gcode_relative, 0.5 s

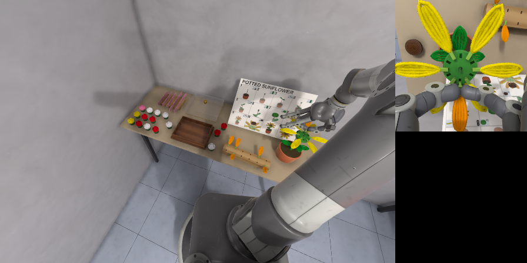R 503 -317 224, 5 5 -100, 28 96 7, 0, tips 0 -13 158, 30 111 168, 0 9 160, -30 115 166. Base. Camera 13 164 811, 58 6 -81, 10 -99 0

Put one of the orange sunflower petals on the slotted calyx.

G91 G1 X-0.7 Y0.0 Z-8.8
